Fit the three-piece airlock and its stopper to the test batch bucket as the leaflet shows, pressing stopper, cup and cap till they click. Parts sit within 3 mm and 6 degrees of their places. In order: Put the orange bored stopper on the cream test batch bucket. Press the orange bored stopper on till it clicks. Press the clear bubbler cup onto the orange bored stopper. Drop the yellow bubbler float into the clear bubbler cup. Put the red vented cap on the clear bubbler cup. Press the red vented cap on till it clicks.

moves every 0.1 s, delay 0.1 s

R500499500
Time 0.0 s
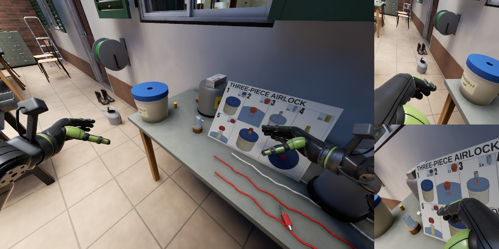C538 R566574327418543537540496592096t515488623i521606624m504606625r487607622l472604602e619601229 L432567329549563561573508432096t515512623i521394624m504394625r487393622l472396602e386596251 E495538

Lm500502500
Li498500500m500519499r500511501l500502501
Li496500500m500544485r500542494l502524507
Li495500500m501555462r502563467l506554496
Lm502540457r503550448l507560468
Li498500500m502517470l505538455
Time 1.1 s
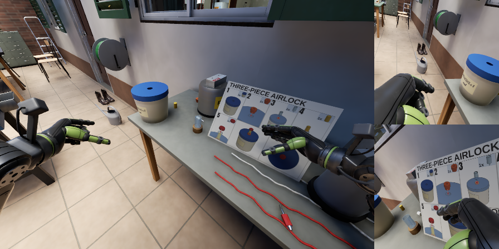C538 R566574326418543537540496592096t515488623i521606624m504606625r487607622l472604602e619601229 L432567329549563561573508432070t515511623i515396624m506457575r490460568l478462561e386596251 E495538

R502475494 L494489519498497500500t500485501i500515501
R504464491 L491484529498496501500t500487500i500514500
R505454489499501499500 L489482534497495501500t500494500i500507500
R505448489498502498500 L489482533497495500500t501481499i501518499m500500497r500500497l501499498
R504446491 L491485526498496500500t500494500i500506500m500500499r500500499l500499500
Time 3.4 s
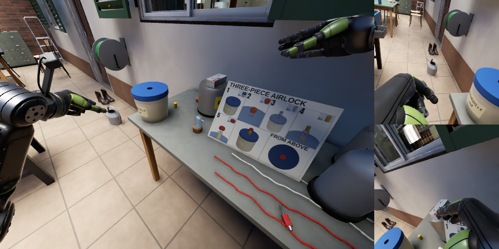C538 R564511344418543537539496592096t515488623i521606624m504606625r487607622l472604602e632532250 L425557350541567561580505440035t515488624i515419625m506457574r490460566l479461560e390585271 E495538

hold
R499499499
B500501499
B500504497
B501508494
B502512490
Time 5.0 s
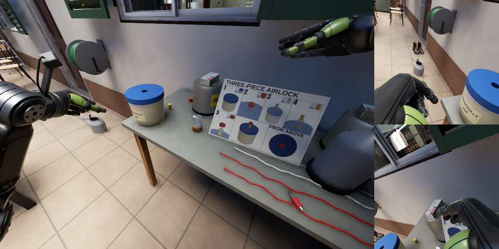C538 R564511344418543537539496592096t515488623i521606624m504606625r487607622l472604602e632532250 L425556350541567561580505440035t515488624i515419625m506457574r490460566l479461560e390585271 E495538

B507551458
B507554456
B508556454
B509560451
B509562449
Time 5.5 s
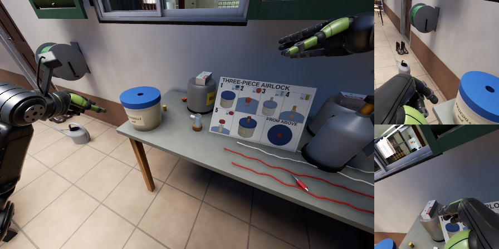C538 R564511344418543537539496592096t515488623i521606624m504606625r487607622l472604602e632532250 L425556350541567561580505440035t515488624i515419625m506457574r490460566l479461560e390585271 E495538

B509564447
B509566446
B510568444
B511569443
B511571442
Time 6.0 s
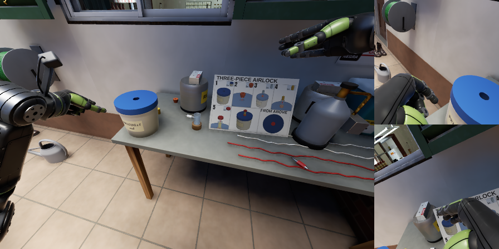C538 R564511344418543537539496592096t515488623i521606624m504606625r487607622l472604602e632532250 L425556350541567561580505440035t515488624i515419625m506457574r490460566l479461560e390585271 E495538

B511572441
B511573440
B511573440
L500500500 B511574439
B512574439
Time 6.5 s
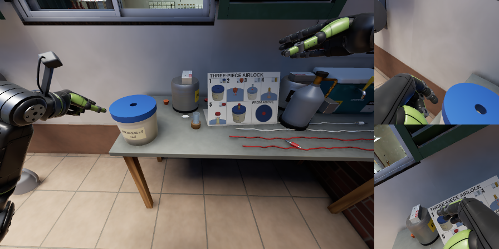C538 R564511344418543537539496592096t515488623i521606624m504606625r487607622l472604602e632532250 L425556350541567561580505440035t515488624i515419625m506457574r490460566l479461560e390585271 E495538

B512575438
B512575438
B511574439
B511574440
B511573440
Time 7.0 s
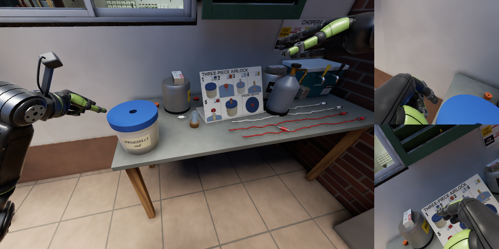C538 R564511344418543537539496592096t515488623i521606624m504606625r487607622l472604602e632532250 L425556350542567561580505440035t515488624i515419625m506457574r490460566l479461560e390585271 E495538

B511571441
B511570442
B511570443
B510568444
B510566445
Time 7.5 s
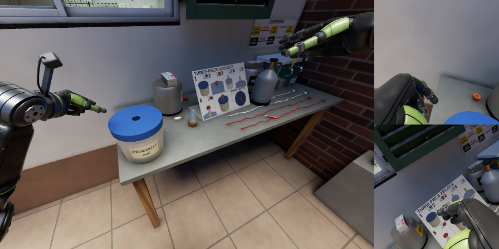C538 R564511344418543537539496592096t515488623i521606624m504606625r487607622l472604602e632532250 L425556350541567561580505440035t515488624i515419625m506457574r490460566l479461560e390585271 E495538

B509563448
B509562449
B508560451
B508557453
B508554456
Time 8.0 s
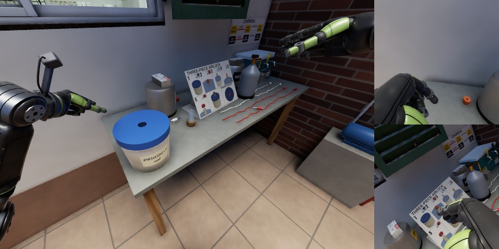C538 R564511344418543537539496592096t515488623i521606624m504606625r487607622l472604602e632532250 L425556350541567561580505440035t515488624i515419625m506457574r490460566l479461560e390585271 E495538

B507551458
B506548461
B506545463
B506542465
B505538469
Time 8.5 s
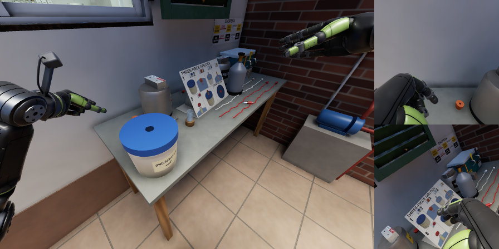C538 R564511344418543537539496592096t515488623i521606624m504606625r487607622l472604602e632532250 L425556350542567561580505440035t515488624i515419625m506457574r490460566l479461560e390585271 E495538

B504535471
B504532474
B503528478
B503524481
B502519484
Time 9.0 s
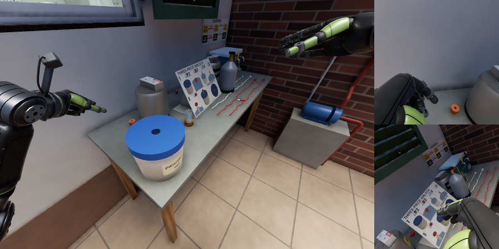C538 R564511344418543537539496592096t515488623i521606624m504606625r487607622l472604602e632532250 L425556350542567561580505440035t515488624i515419625m506457574r490460566l479461560e391585271 E495538

B502516486
B501512490
B501508493
hold
hold
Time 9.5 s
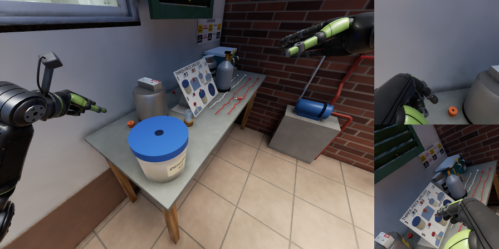C538 R564511344418543537539496592096t515488623i521606624m504606625r487607622l472604602e633532250 L425556350542567561580505440035t515488624i515419625m506457574r490460566l479461560e391585271 E495538

hold
hold
hold
hold
L498505504
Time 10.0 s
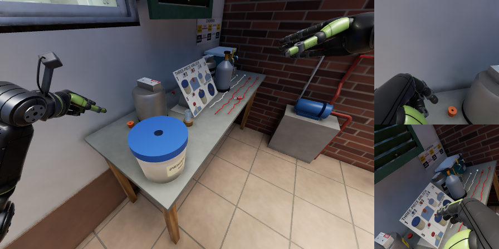C538 R564511344418543537539496592096t515488623i521606624m504606625r487607622l472604602e632532250 L425556350541567561580505440035t515488624i515419625m506457574r490460566l479461560e390585271 E495538

L497511510499499500500
L496520517499498500500
L495527524499498500500
L494534529498497501500
L493537532498496501500
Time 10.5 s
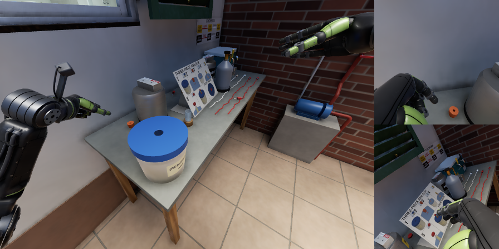C538 R564511344418543537539496592096t515488623i521606624m504606625r487607622l472604602e632532250 L423564357540568561581504442035t515488624i515419625m506457574r490460566l479461560e392589270 E495538

L493537533498495500500
L493537533498495500500
L493538533498496500500
L493538533498496500500e514505509
L493537533498496500500e515503512
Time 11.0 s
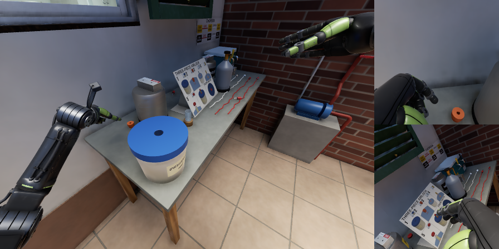C538 R564511344418543537539496592096t515488623i521606624m504606625r487607622l472604602e632532250 L420585375535572560585502447035t515488624i515419625m506457574r490460566l479461560e399595274 E495538

L493535533498496500500e517502514
L493532529499496500500e517501514
L494526525499497500500
L496520518499498500500
L497512511
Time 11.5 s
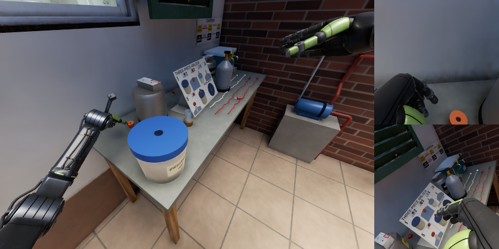C538 R564511344418543537539496592096t515488623i521606624m504606625r487607622l472604602e632532249 L416604392532574559588500452035t515488624i515419625m506457574r490460566l479461560e408595280 E495538

L498505505
L498500501501499500500
hold
hold
L502503503
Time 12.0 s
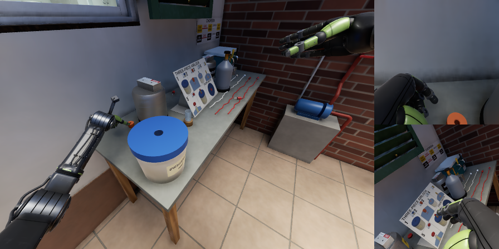C538 R564511344418543537539496592096t515488623i521606624m504606625r487607622l472604602e632532249 L415608396531574560589500454035t515488624i515419625m506457574r490460566l479461560e410595282 E495538

L505507507
L509510511
L510511513
L508510511
L504508506
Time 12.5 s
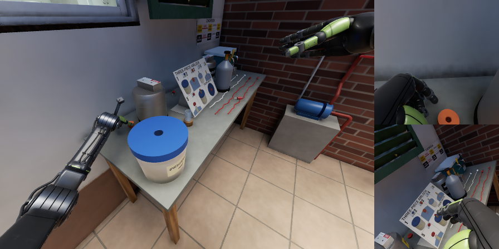C538 R564511344418543537539496592096t515488623i521606624m504606625r487607622l472604602e632532249 L419612400531574560589500454035t515488624i515419625m506457574r490460566l479461560e415594285 E495538

L502506504
L500503503
L500501501
hold
hold
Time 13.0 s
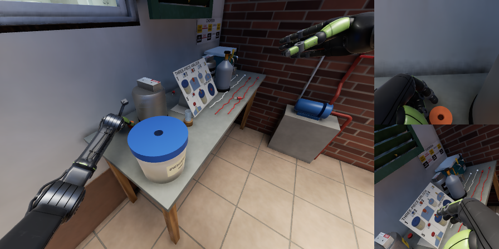C538 R564511344418543537539496592096t515488623i521606624m504606625r487607622l472604602e632532249 L420615403531574560589500454035t515488624i515419625m506457574r490460566l479461560e418594287 E495538

hold
Lt500494500i500505500
hold
Lt500494500i500505500
Lt500496500i500504500
Lt500497500i500504500
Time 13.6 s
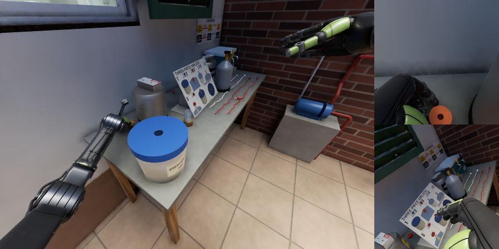C538 R564511344418543537539496592096t515488623i521606624m504606625r487607622l472604602e632532249 L421615403531574560589500454026t515482624i515424625m506457574r490460566l479461560e418594287 E495538

Lt500497500i500504500
Lt500496500i500504500
Lt500496500i500504500
Lt500499500i500501500
Lt500496499i500504499m500500499r500500499
Lt501492498i501509498m500500497r500500497l500500497
Lt501488497i501512497l501500497
L499496499m500500497r500500497
